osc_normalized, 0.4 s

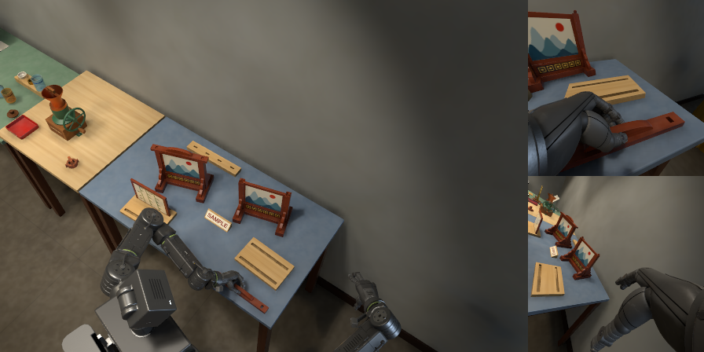R 639 -316 1145, 10 33 -94, 54 78 33, 81, tips 13 -10 103, 19 89 104, 5 89 105, -9 34 56, -18 33 50. L 437 26 834, 16 -60 -79, -97 -25 0, 9, tips 12 -27 104, 19 -48 105, 4 -48 105, -8 -34 52, -18 -34 47. Base. Camera 18 -502 2523, 41 43 -81, 76 -65 4

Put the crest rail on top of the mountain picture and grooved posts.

[0.000, 0.000, 0.000, 0.000, 0.000, 0.000, -1.00, 0.000, 0.000, 0.000, 0.000, 0.000, 0.000, 0.000, 0.000, 0.000, 0.000, 0.000, 0.000, 0.000, 0.000, 0.000, 0.001, -0.002, 0.213, 0.000, 0.000, 0.000, 1.00, 0.000, 0.000, 0.000, 0.000, 0.000, 0.000, 0.000, 0.000, 0.000, 0.000, 0.000, -0.009, -0.002, 0.001, -0.014, 0.000, 0.000, 0.000]
